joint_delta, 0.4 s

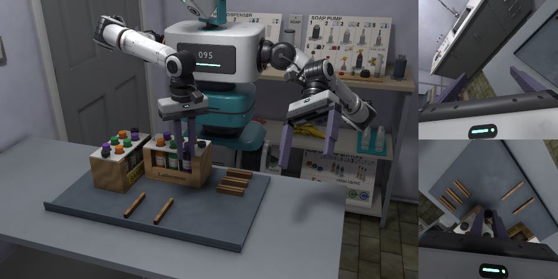R joints 113 2 -107 77 -64 80 30, 462 42 985, 1 0 -100, 63 -78 0, 23. L joints 18 57 8 129 -132 83 -12, 526 374 1054, 82 0 -57, -37 -76 -53, 128. Torso joints 342. Base. Camera 1412 439 1541, -85 -29 -45, -31 95 -2

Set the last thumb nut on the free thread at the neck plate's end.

R546642540677502536372477 L501500499500499501501500 B500500500
